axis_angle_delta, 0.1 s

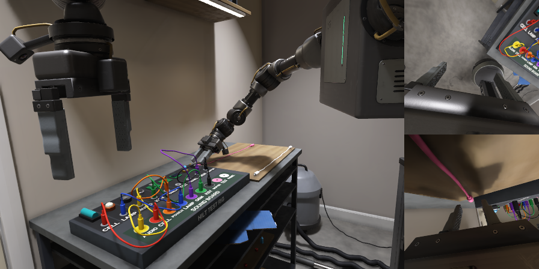R 584 -368 39, 46 68 -57, -83 56 0, 45. L 490 400 284, 0 0 -100, 0 -100 0, 110. Base. Camera 276 676 364, 26 -95 -19, -97 -25 -5

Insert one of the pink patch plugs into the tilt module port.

right position: 0.0 0.0 -1.3; rotation: -0.33 -0.69 -0.64 0.1; gripper: 2.5
left position: 0.0 0.0 0.0
